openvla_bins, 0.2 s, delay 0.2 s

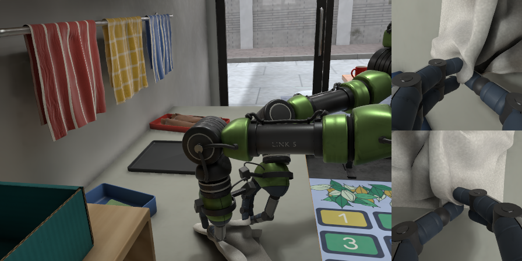R 129 203 784, -33 88 33, -40 -45 80, 0, tips 0 -1 143, 12 5 148, -12 19 144. L 34 205 748, -4 60 80, 32 77 -56, 0, tips 0 12 145, 12 -2 146, -12 -3 147. Base. Camera 515, -6 -94 -33

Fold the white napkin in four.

129 128 127 127 128 127 94 128 101 129 128 158 129 128 140 128 128 128 128 128 128 128 0 128 128 128 128 128 128 128 128 128 128 128 128
